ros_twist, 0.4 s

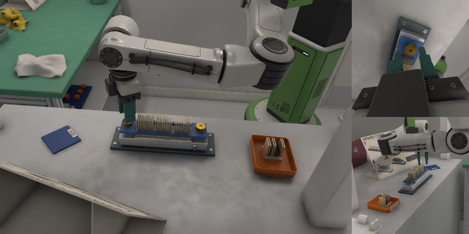R 821 81 105, 0 0 -100, -7 -100 0, 36. Base. Camera 1037 653 608, -42 -64 -65, -85 52 4

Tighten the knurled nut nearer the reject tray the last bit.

twist: {linear: {x: -0.075, y: 0.052, z: 0.078}, angular: {x: 0.00, y: 0.01, z: 0.99}}
gripper: {position: 0.036}
cmd_vel: {linear: {x: 0.000, y: 0.000}, angular: {z: 0.000}}
